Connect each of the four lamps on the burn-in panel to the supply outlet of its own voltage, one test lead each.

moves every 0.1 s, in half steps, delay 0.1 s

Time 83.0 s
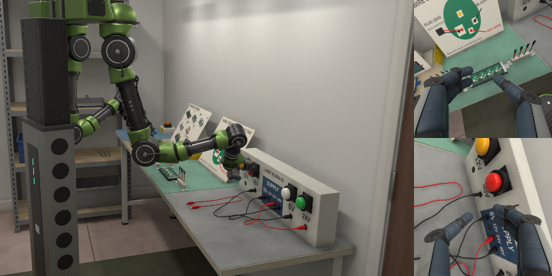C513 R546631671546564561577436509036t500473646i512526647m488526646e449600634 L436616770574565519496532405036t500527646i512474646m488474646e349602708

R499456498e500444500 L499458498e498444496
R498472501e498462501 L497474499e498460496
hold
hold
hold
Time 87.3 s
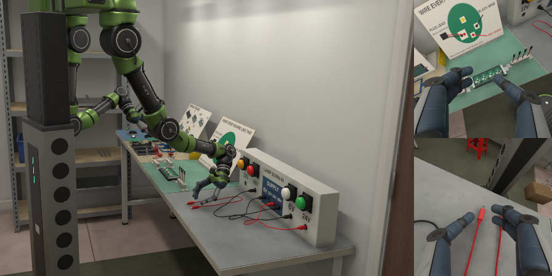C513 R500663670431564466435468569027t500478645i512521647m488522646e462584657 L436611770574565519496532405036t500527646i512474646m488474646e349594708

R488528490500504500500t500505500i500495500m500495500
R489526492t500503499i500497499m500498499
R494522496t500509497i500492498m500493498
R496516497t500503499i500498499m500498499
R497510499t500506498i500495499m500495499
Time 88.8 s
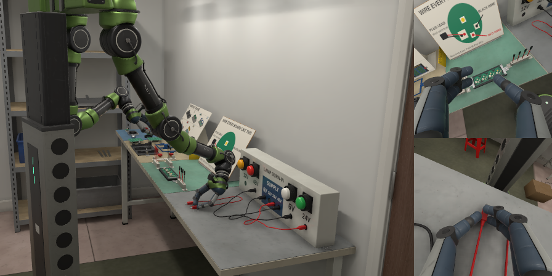C513 R499668669431564467437468570004t500489646i512507647m488513647e464583658 L436611770574565519496532405036t500527646i512474646m488474646e349594708

Rt500513494i500492496m500489496
Rt500521489i500487493m500483493
Rt500521488i500486492m500480491
Rt500519490i500490495
Rt500517491m500479491
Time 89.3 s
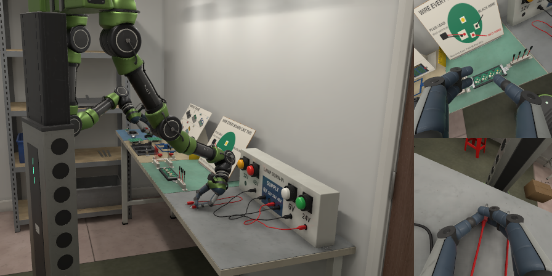C513 R499669669431564467437468570000t500493643i512499643m488513647e464583658 L436611770574565519496532405036t500527646i512474646m488474646e349594708

hold
hold
R497492499500502500500
R497482499502504499500
R501470502505516497500t500514493i500494497m500480491
R506460508510530493500t500508496i500499499m500484493
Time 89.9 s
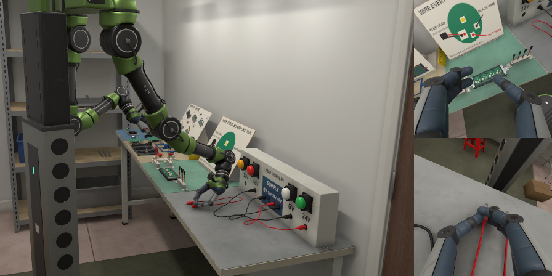C513 R499666670430565471440467573000t500493643i512500643m488513647e463584657 L436611770574565519496532405036t500527646i512474646m488474646e349594708

R514460515516548487500t500506498i500501500m500486495
R519464519520562483500
R523468522524572481500t500509497i500498499m500485494
R524472526524578481500t500512495i500495498m500483493
R527474527525580483500t500514493i500494497m500482492
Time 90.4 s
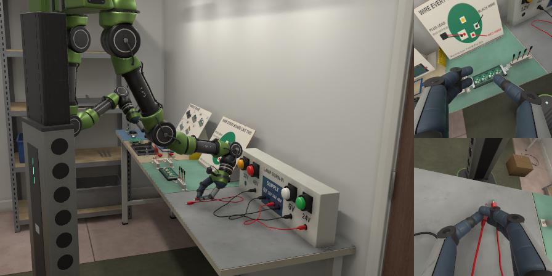C513 R503660674434575508468462587000t500493644i512501643m488513647e459588649 L436611770574565519496532405036t500527646i512474646m488474646e349594708

R528478528523582484500t500516491i500493496m500480490
R527482531521582485500t500518490i500492495m500478489
R529484535521582485500t500512495i500496498m500482492
R528488537520582487500t500505498i500501500m500486494
R529488539519584488500
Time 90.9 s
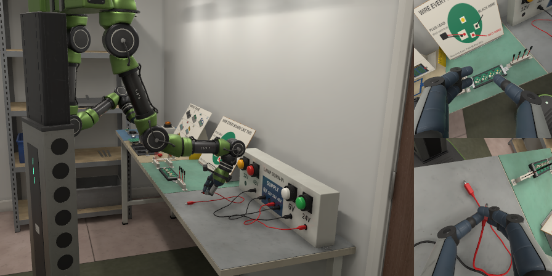C513 R509656682461576552514450585000t500493644i512500643m488513647e453591641 L436611770574565519496532405036t500527646i512474646m488474646e349594708

R526492543516584492500t500505498i500501501m500487495
R526494545515586494500
R526496547514586497500
R527498549515586499500t500508497i500498499m500485494
R528500551514586502500t500511495i500496498m500484493
